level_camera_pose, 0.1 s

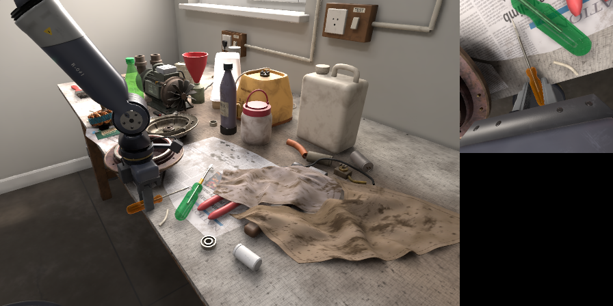R -198 446 554, 0 100 0, 56 0 -83, 24. Base. Camera 461, 0 49 87, 100 0 0
R450612388500600500556500417024 B500500500

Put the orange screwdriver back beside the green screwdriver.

R450612389500600500556500417000
